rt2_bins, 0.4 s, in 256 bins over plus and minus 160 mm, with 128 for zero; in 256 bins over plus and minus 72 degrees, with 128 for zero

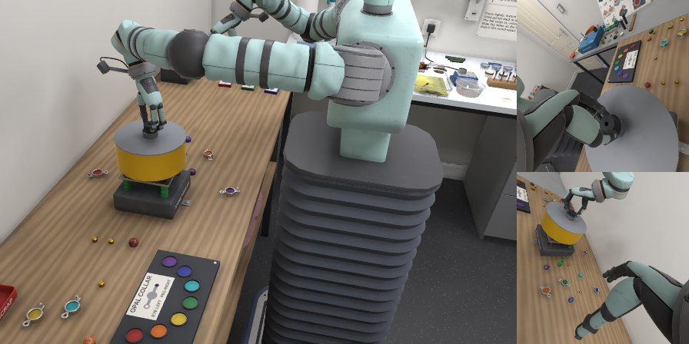R 398 -238 301, 0 0 -100, 87 50 0, 81, tips 13 -10 103, 18 89 104, 3 90 105. L 497 95 229, 10 -7 -99, 81 -58 12, 22, tips 12 -22 104, 18 -57 105, 3 -56 105. Base. Camera 99 1081 822, 10 -82 -57, -98 -17 7

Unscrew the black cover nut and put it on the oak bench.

0 128 128 128 128 128 128 0 128 128 128 128 128 128 128 128 128 127 128 128 129 128 214 233 128 128 128 128 128 128 128 128 128 128 128 128
